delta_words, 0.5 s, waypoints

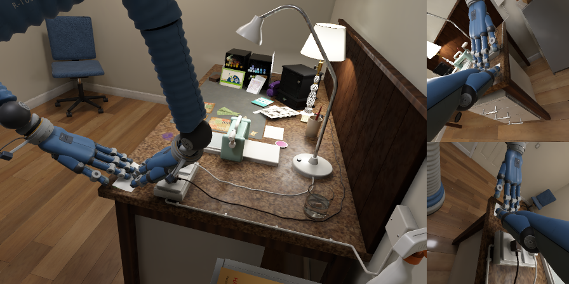R -77 651 749, 23 96 13, -79 11 61, 46, tips 92 165 118, 47 229 154, 8 245 162, -31 231 155. L -407 690 836, 0 98 20, -99 3 -15, 46, tips 92 -165 118, 47 -230 153, 8 -245 162, -30 -231 155. Camera 1428, 4 51 86, 100 -8 0

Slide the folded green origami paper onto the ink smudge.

R left 8 down 29 away 2 tipaway 1 cw 1 tipleft 2 close 1t501500501i500499500m500499500r500500500 L left 3 up 9 near 2 tipleft 1 close 1t500500501i500501502m500501501
